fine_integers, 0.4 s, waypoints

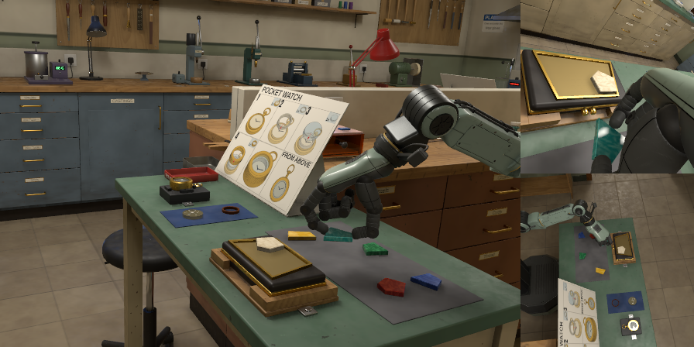R 615 -92 70, 0 0 -100, 70 -71 0, 24, tips 22 26 129, 22 85 130, 8 52 78, -13 50 70. Base. Camera 1174 583 404, -48 -84 -26, -87 49 6
61495,-9171,7009,-29063,-11877,56,2367,2249,2608,12908,2249,8526,13049,794,5245,7831,-1334,4985,7027,0,0,0

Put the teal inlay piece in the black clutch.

69607,-7971,7009,-24894,-19139,-1,877,2247,3140,12715,2343,7863,12816,794,5342,7619,-1333,5073,6790,14,0,4
